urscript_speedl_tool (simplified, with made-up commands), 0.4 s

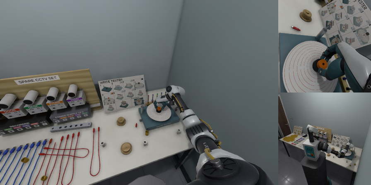R 167 626 581, 0 100 1, -92 -1 39, 24, tips 15 26 124, 25 65 125, 7 66 125, -10 43 56, -22 42 51. Base. Camera 738, 0 62 78, 100 0 0

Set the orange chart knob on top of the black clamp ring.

speedl(in_tool([0.000, 0.000, 0.000, 0.00, 0.00, 0.00]), a=5)
rq_move(165)
set_thumb([-0.003, -0.038, 0.006])
set_index([0.005, 0.027, 0.004])
set_middle([0.001, 0.026, 0.005])
set_ring([0.000, 0.000, 0.000])
set_little([0.000, 0.000, 0.000])
set_base([0.000, 0.000, 0.000])
